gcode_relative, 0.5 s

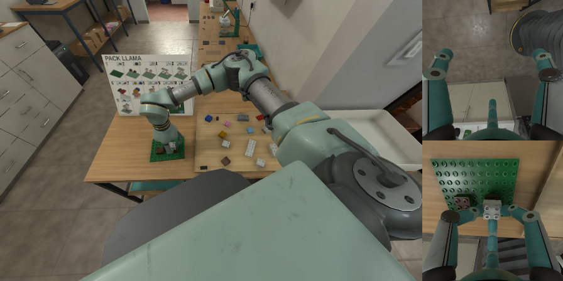R 458 -22 898, 0 0 -100, -77 -64 0, 23, tips 0 -25 146, 20 11 146, -9 5 141. L 291 449 1166, 0 0 -100, 0 -100 0, 142, tips 0 82 147, 71 -41 147, -71 -41 147. Base. Head -27 56. Camera 88 -30 1437, 50 -25 -83, -45 -89 0

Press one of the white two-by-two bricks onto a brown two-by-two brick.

T1 G91 G1 X0.4 Y-0.6 Z-4.5 A-1.0 B-4.2 C1.6 S8.2
T1 M100 (index) 0.4 1.5 1.0
T1 M100 (middle) -1.4 0.7 0.7
